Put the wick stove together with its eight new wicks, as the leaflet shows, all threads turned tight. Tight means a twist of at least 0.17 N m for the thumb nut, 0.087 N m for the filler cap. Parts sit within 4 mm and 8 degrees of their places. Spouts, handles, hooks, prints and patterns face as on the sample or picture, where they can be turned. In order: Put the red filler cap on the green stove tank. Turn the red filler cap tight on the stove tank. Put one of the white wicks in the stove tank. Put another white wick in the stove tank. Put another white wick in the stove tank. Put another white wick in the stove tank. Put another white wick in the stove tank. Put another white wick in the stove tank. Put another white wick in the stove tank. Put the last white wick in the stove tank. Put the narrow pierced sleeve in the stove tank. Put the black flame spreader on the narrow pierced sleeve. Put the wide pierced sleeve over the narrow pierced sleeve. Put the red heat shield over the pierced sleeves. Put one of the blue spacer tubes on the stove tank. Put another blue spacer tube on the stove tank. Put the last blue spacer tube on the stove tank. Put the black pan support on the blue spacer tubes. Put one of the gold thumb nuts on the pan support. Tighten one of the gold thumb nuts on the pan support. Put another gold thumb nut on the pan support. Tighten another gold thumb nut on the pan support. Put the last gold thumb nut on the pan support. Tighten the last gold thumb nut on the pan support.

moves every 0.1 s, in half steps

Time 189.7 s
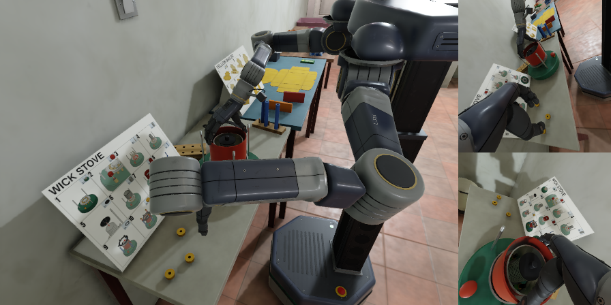C536 R492627446500600500412500453096t517474616i521620616m504618619r488614617l472609599e532569536 L482609340500600500507500400039t515480624i523427626m506426626r490460565l479461560e555570323

R504522501
R504516501
R501508503
Rt493513504i498480507m502483504
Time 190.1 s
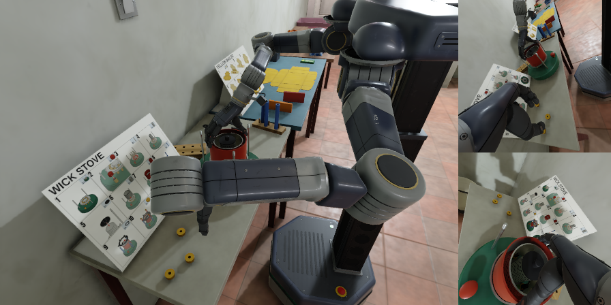C536 R493629446500600500412500453096t517473616i522620616m504618619r488614617l472609599e532571536 L483608340500600500507500400039t515480624i523427626m506426626r490460565l479461560e555570323

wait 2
R500504504
R499502504
hold
R501502503
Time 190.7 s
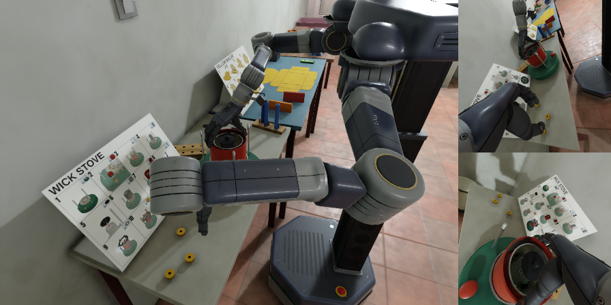C536 R492629446501600500412501453096t518474616i522620616m505619619r488614617l472609599e532571536 L483609340500600500507500400039t515480624i523427626m506426626r490460565l479461560e554570323

R502502501
R504502501
hold
R505502504
